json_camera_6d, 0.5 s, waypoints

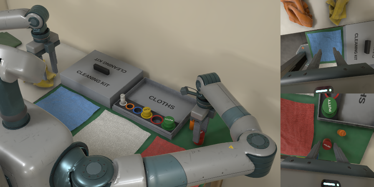R 237 162 1360, 0 76 65, 58 -53 62, 55. L -377 -83 1426, 0 76 65, 58 -53 62, 49. Base. Camera 1048, 0 -76 -65
{"right": {"position": [0.237, 0.162, 1.360], "rotation": [-0.815, -0.378, 0.440, 0.579, -0.531, 0.618], "gripper": 0.055}, "left": {"position": [-0.377, -0.083, 1.426], "rotation": [-0.814, -0.373, 0.445, 0.581, -0.527, 0.621], "gripper": 0.049}, "base": [0.000, 0.000, 0.000]}

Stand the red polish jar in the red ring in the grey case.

{"right": {"position": [0.236, 0.166, 1.363], "rotation": [-0.815, -0.377, 0.440, 0.580, -0.529, 0.620], "gripper": 0.050}, "left": {"position": [-0.377, -0.083, 1.425], "rotation": [-0.814, -0.373, 0.446, 0.581, -0.527, 0.620], "gripper": 0.049}, "base": [0.000, 0.000, 0.001]}
